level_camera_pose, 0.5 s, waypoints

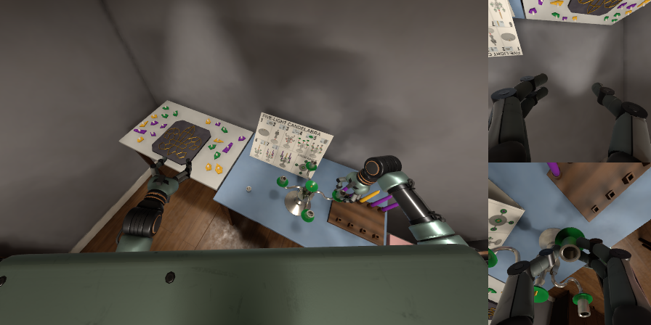R 434 683 272, -4 100 1, 36 2 -93, 21, tips 0 -20 145, 12 18 145, -12 17 146. L -252 507 324, 6 25 97, -98 -17 10, 68, tips 0 43 146, 12 -41 147, -12 -42 147. Base. Camera 1683, 0 84 54, 100 0 0
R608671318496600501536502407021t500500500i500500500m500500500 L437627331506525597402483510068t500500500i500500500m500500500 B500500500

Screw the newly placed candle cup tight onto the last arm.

R609671318496600501536502407025t500497500i500502500m500502500
